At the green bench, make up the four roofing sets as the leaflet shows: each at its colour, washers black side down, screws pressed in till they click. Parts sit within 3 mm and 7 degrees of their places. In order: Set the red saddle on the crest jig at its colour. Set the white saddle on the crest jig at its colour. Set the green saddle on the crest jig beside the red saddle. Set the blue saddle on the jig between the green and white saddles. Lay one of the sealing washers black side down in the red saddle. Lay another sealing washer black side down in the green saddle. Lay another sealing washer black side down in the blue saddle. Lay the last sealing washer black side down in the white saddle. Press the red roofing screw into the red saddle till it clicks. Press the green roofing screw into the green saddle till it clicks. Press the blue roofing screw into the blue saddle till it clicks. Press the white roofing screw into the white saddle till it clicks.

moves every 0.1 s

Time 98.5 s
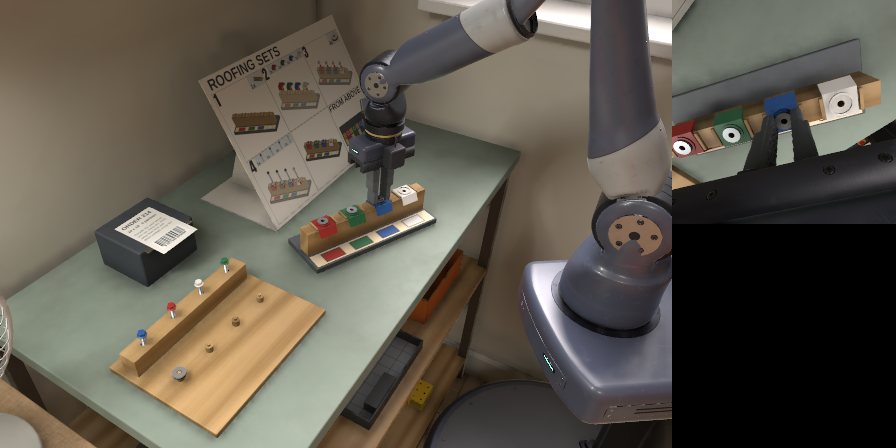C538 R525654465501600500583499555017e580540432

R501500500
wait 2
R500499500500500500510
R500499500500500500508
R500500500
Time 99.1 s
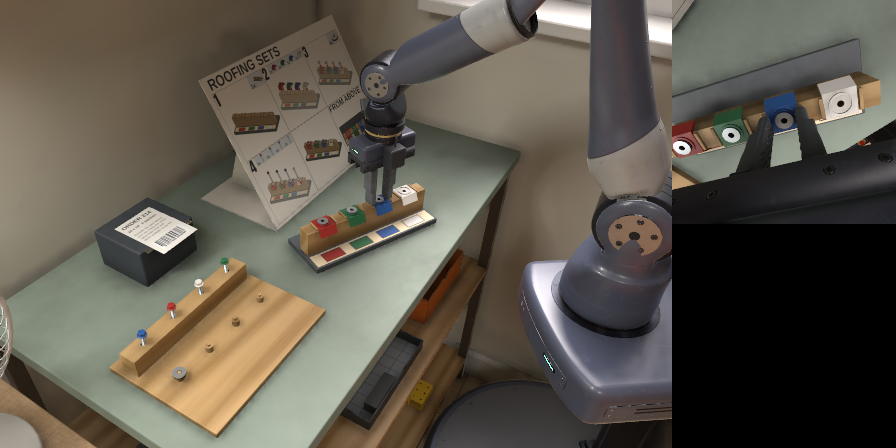C538 R525654465501600500583499555025e581540432

hold
hold
hold
R496488495
R490479488500500500503
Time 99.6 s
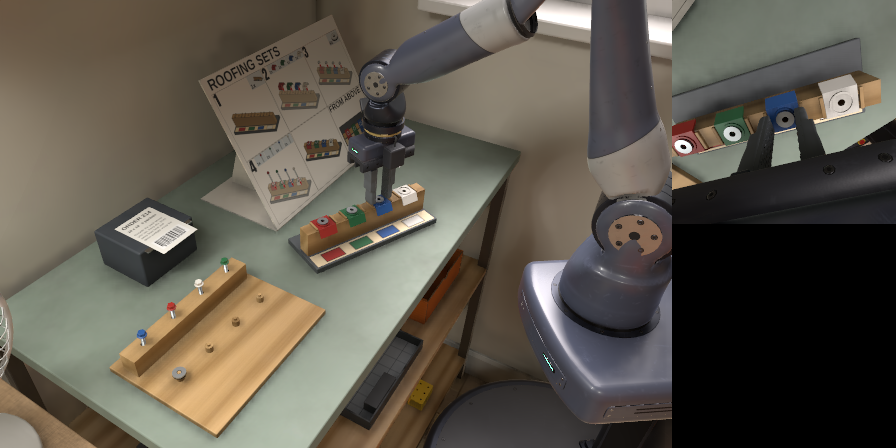C538 R525652464501600500583500555025e581540432

R481482476
R473490466
R469496461
R467498460
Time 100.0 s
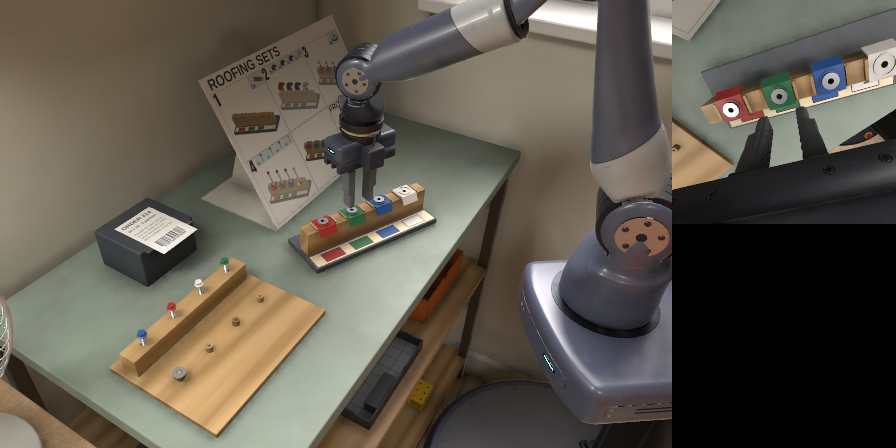C538 R513647451501600500583499555028e578540426

R468499460
R469500460
R467500460
R467500460
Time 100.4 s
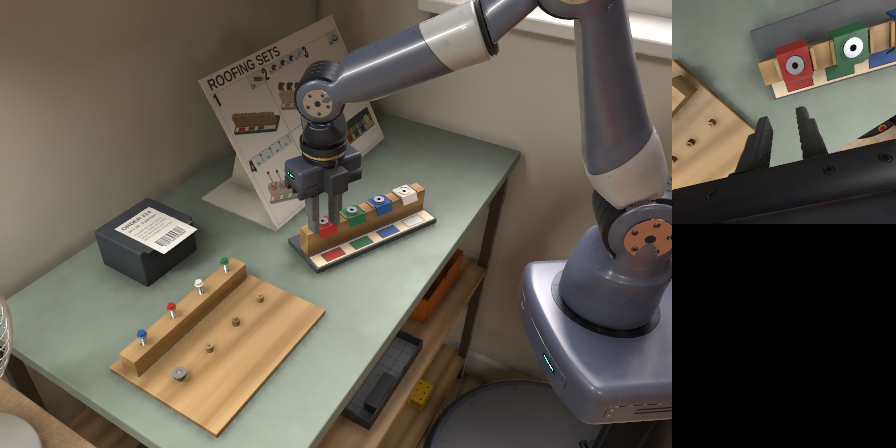C538 R501647436501600501583499555028e569543421

R468500460
R469499461
R468499461
R468500461
